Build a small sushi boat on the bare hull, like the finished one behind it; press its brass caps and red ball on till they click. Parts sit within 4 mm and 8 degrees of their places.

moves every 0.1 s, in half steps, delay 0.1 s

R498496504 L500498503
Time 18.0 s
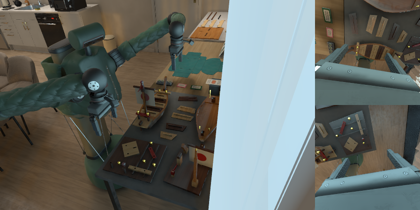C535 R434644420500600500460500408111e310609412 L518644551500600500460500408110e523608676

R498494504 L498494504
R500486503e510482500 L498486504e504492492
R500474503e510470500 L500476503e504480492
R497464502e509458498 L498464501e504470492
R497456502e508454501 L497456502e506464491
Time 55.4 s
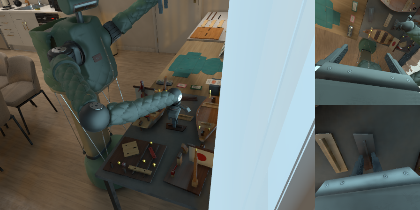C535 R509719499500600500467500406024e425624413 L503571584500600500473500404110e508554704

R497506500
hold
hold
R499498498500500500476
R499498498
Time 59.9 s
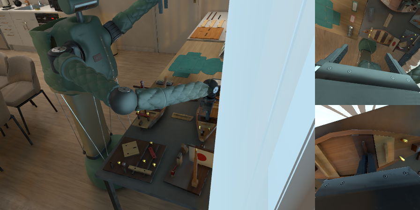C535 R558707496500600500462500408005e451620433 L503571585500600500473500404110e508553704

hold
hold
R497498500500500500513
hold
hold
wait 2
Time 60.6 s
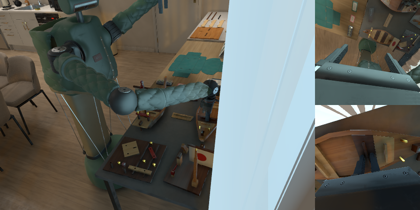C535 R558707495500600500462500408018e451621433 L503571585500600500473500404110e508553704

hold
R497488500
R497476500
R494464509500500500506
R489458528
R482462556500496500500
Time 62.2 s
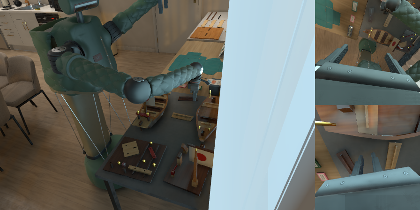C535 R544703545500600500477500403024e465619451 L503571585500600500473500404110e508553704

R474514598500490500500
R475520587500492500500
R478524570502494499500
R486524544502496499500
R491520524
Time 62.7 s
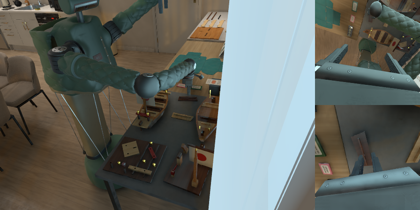C535 R538709570500600500485500401024e474624465 L503571585500600500473500404110e508553703

R495512506
R496504501
hold
hold
hold
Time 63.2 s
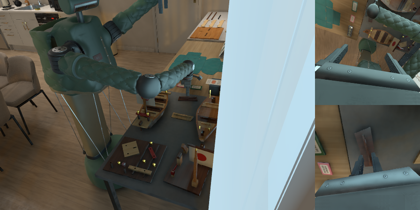C535 R537713573500600500486500401024e475626468 L503571585500600500473500404110e508553703

hold
hold
R499506498
R499518498
R500528500
R500530500
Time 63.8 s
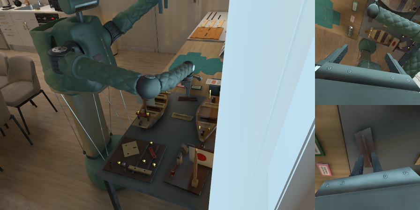C535 R538715573500600500486500401024e475627468 L503571585500600500473500404110e508553703

R497524500500500500500
R497514500
hold
R498500497
R498498497500500500476
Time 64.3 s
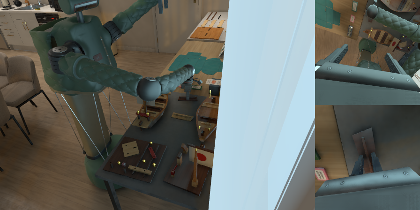C535 R538721574500600500486500401024e475631469 L503571585500600500473500404110e508553703

hold
hold
hold
hold
R497496500
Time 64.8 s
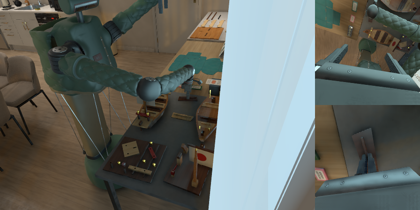C535 R538721573500600500486500401005e475631469 L503571585500600500473500404110e508553703

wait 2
R497484500
R499468498
R499444496
R501422492
R507406482500502500500
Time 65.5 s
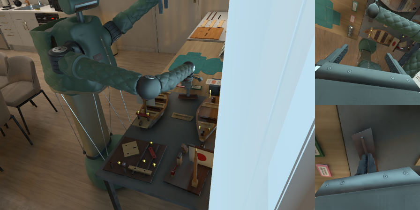C535 R538713573500600500486500401005e475627468 L503571585500600500473500404110e508553703

R512404473500506500500
R520408460500508500500
R524416446500510500500
R532432433500510500500e488466474
R537448424500510500500
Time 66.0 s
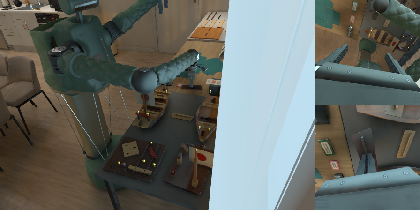C535 R544689562500600500479500402005e472614461 L503571585500600500473500404110e508553703

R543464417500510500500
R543476412500510500500
R543488412500510500500
R543496412500508500500
R543510412500508500500
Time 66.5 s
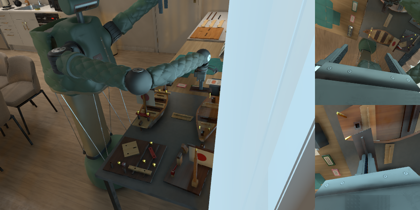C535 R556683540499600501471500404005e467610452 L503571584500600500473500404110e508553704

R543524412499510498500
R536542425499510498500
R528558441499510498500
R517562462
R509556478
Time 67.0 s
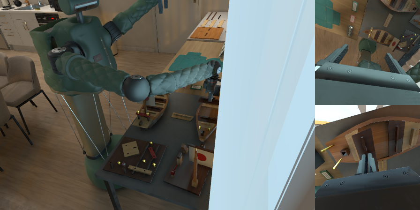C535 R566694520500600500462500407005e464615448 L503571585500600500473500404110e508554704

R501538492
R498522497500500500500
R497506500
hold
hold
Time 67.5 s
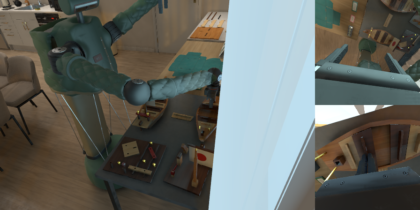C535 R567702518500600500462500407005e464621448 L503571585500600500473500404110e508554704

hold
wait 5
R496504498
R496512498500502500500
R497514500e509512516
R499510498
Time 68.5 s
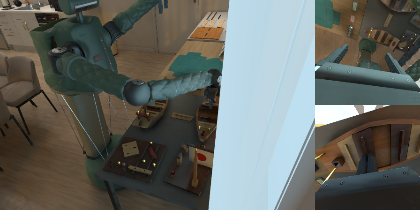C535 R567704518499600500462500408005e464622449 L503571585500600500473500404110e508554704

R499508498
R497510500
R498506501
R498506501
hold
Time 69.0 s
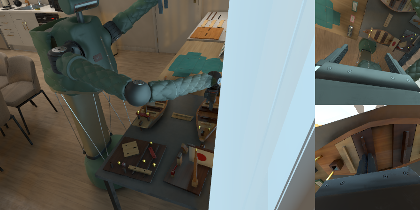C535 R567707518499600500462500408005e464622449 L503571585500600500473500404110e508553704

hold
R497498500502500499513
hold
R497498500500500500500
hold
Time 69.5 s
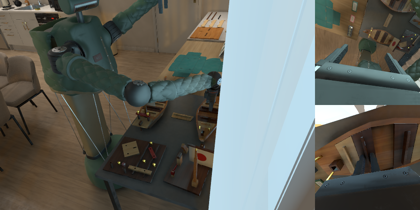C535 R567708518500600501462500408018e464623449 L503571585500600500473500404110e508553704

R497494500500500500506
R497482500
R493466500
R473456501
R447454503
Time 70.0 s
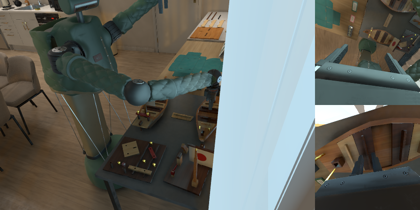C535 R566703519500600500462500408024e464621449 L503571585500600500473500404110e508553704

R418466505500502500500
R398482508
R389500509500502500500
R389510509
R393524508e467508467
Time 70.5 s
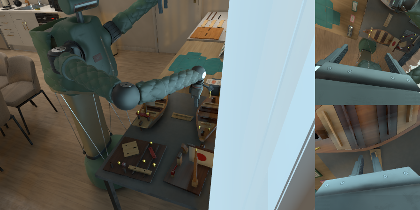C535 R542698521501600500460500408024e454617436 L503571584500600500473500404110e508553704

R399536509e467516470
R425546507500502500500 Le508506494
R451552505
R473546501
R490522500
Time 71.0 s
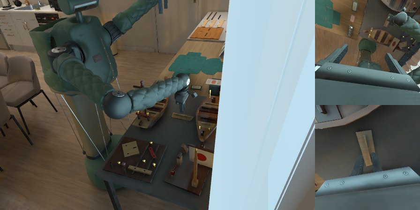C535 R522710522501600500460500408024e445622428 L503571585500600500473500404110e508554704

R496512501
hold
hold
hold
hold
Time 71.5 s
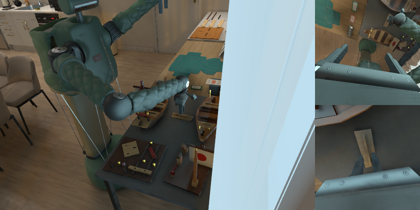C535 R522713523500600500460500409024e445624428 L503571585500600500473500404110e508554704

hold
R499506498
R499518498e510508510
R499528498e511512512
R498530497e508520511
R498522497500500500500e503526508
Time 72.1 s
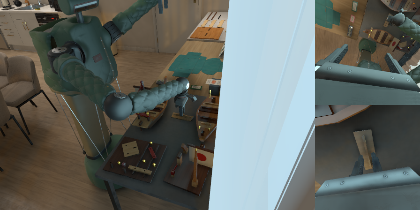C535 R522717522500600500460500408024e446625429 L503571585500600500473500404110e508554704

R496516498e507518510
R497508500e505514506
Re505510506
hold
R497496500500500500476
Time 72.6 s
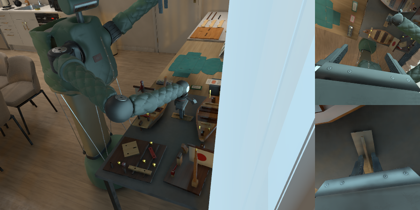C535 R522721522500600500460500408024e446627429 L503571585500600500473500404110e508553704

hold
hold
hold
hold
hold
R497484500
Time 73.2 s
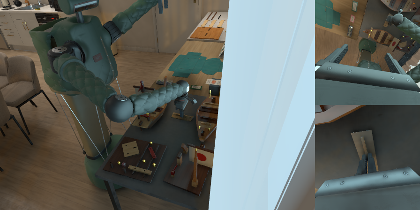C535 R522721522500600500460500408005e446627429 L503571585500600500473500404110e508554704

R499466498
R500438497
R505414496
R515402493
R529400488
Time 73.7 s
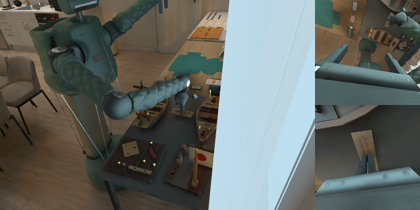C535 R523709522500600500460500409005e445621428 L503571585500600500473500404110e508553704

R550416480e518458514
R571436471500498500500
R585472466
R594500461500498500500
R594524461
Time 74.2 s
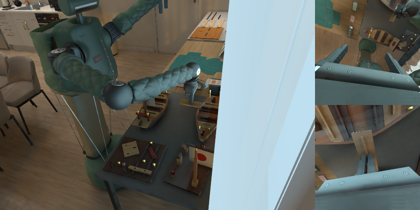C535 R539690516500600500460500408005e448612431 L503571585500600500473500404110e508554704

R588530463
R571534471500498497500
R556534478
R530526487
R511520494
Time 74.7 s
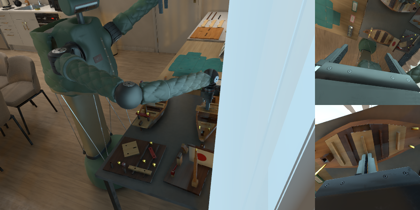C535 R561698507499600500462500408005e456618439 L503571585500600500473500404110e508554704

R500512497
hold
hold
hold
hold
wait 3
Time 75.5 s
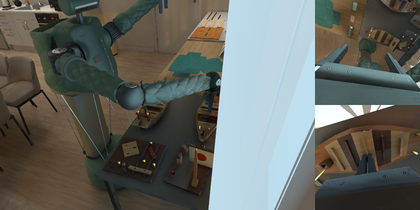C535 R563702507500600500462500408005e457620440 L503571585500600500473500404110e508554704

hold
R497506500
R497514500
R497516500
R497512500
R497510500
R496510498
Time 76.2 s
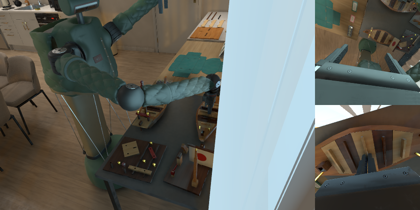C535 R563705507500600500462500408005e458622441 L503571585500600500473500404110e508554704

hold
R497500500
R497498500
hold
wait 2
R497498500500500500513
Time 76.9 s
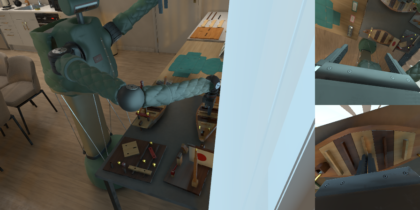C535 R563707507500600500462500408005e458623441 L503571585500600500473500404110e508554704

hold
hold
hold
R497488500500500500518
R497474500
